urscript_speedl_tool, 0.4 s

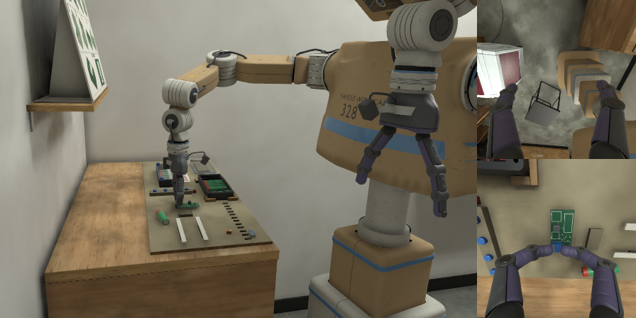R -154 391 1003, 0 100 0, 27 0 -96, 10, tips 0 -13 130, 0 13 131. L 248 180 548, 0 100 0, -43 0 90, 126, tips 0 75 146, 0 -74 147. Base. Camera 413, 1 25 97, 100 -4 0

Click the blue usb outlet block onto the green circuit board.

speedl(in_tool([-0.001, 0.000, 0.014, 0.00, 0.00, 0.00]), a=5) # right
rq_move(255) # right
set_thumb([0.000, -0.028, 0.018]) # right
set_index([0.000, 0.044, 0.028]) # right
speedl(in_tool([0.000, 0.000, 0.000, 0.00, 0.00, 0.00]), a=5) # left
rq_move(0) # left
set_thumb([0.000, 0.000, 0.000]) # left
set_index([0.000, 0.000, 0.000]) # left
set_base([0.000, 0.000, 0.000])
